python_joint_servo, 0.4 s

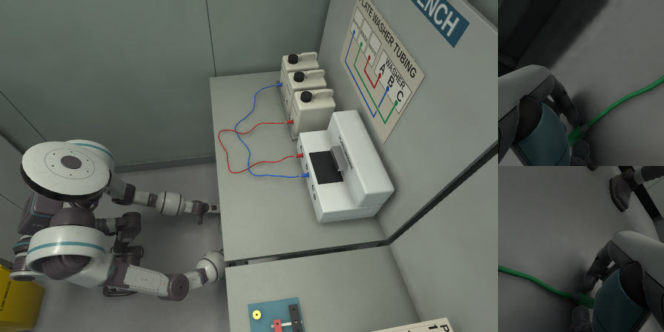R joints 79 12 -74 44 86 -75 -157, 583 -18 3, 2 31 -95, -99 15 3, 11, tips 24 36 133, 26 81 135, 9 54 92. L joints 40 13 -13 74 -27 -35 32, 649 300 2, 3 30 -95, -100 -3 -4, 11, tips 24 -36 133, 26 -81 135, 8 -55 93. Torso joints 102. Base. Camera 721 -618 1894, 10 55 -83, 98 -18 -1
right.servo_j([1.371, 0.206, -1.288, 0.762, 1.505, -1.314, -2.737])
right.gripper.move(0.011)
right.move_thumb(0.024, 0.036, 0.133)
right.move_index(0.026, 0.081, 0.135)
right.move_middle(0.009, 0.054, 0.092)
left.servo_j([0.700, 0.219, -0.227, 1.291, -0.466, -0.606, 0.552])
left.gripper.move(0.011)
left.move_thumb(0.024, -0.036, 0.133)
left.move_index(0.026, -0.081, 0.135)
left.move_middle(0.008, -0.055, 0.093)
torso.move(0.102)
base.move(0.000, 0.000, 0.000)

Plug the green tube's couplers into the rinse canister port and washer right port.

right.servo_j([1.371, 0.204, -1.288, 0.757, 1.504, -1.313, -2.739])
right.gripper.move(0.007)
right.move_thumb(0.024, 0.040, 0.133)
right.move_index(0.026, 0.077, 0.135)
right.move_middle(0.009, 0.055, 0.093)
left.servo_j([0.700, 0.219, -0.227, 1.289, -0.466, -0.605, 0.552])
left.gripper.move(0.007)
left.move_thumb(0.024, -0.040, 0.133)
left.move_index(0.026, -0.076, 0.135)
